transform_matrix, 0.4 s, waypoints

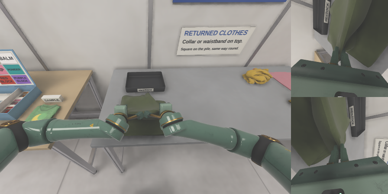R 501 -84 115, 76 3 -64, 64 3 76, 7. L 489 104 115, 76 2 -65, -65 -2 -76, 9. Base. Head 0 45. Camera 149 0 572, 71 0 -71, 0 -100 0
right matrix: -0.047 0.644 0.763 0.501 0.999 0.031 0.035 -0.084 -0.001 0.764 -0.645 0.115; gripper: 0.007
left matrix: 0.029 -0.649 0.760 0.489 -1.000 -0.022 0.019 0.104 0.004 -0.760 -0.649 0.115; gripper: 0.009
base: 0.000 0.000 0.000
head: -0.001 0.785

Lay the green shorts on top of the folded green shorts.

right matrix: -0.047 0.607 0.793 0.468 0.999 0.024 0.041 -0.085 0.006 0.794 -0.608 0.087; gripper: 0.004
left matrix: 0.030 -0.614 0.788 0.455 -1.000 -0.023 0.020 0.103 0.006 -0.789 -0.615 0.086; gripper: 0.005
head: -0.003 0.785
